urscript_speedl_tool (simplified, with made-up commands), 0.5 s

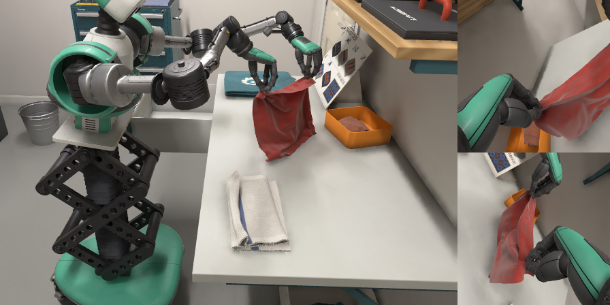R 124 472 1202, 18 96 -21, 91 -8 41, 0, tips 15 38 124, 21 51 126, 3 46 124, -13 47 122, -28 49 109. L 289 480 1345, 19 96 -20, -55 28 79, 0, tips 16 -39 125, 21 -49 125, 3 -49 126, -13 -47 122, -28 -49 109. Base. Camera 1520, 1 51 86, 100 -2 0

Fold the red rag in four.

right: speedl(in_tool([0.197, -0.065, 0.062, 0.08, 0.23, 0.00]), a=5)
right: rq_move(255)
right: set_thumb([0.000, 0.000, 0.000])
right: set_index([0.000, 0.000, 0.000])
right: set_middle([0.000, 0.000, 0.000])
right: set_ring([0.000, 0.000, 0.000])
right: set_little([0.000, 0.000, 0.000])
left: speedl(in_tool([0.025, 0.205, 0.059, -0.23, 0.02, 0.02]), a=5)
left: rq_move(255)
left: set_thumb([0.000, 0.000, 0.000])
left: set_index([0.000, 0.000, 0.000])
left: set_middle([0.000, 0.000, 0.000])
left: set_ring([0.000, 0.000, 0.000])
left: set_little([0.000, 0.000, 0.000])
set_base([0.000, 0.000, 0.000])
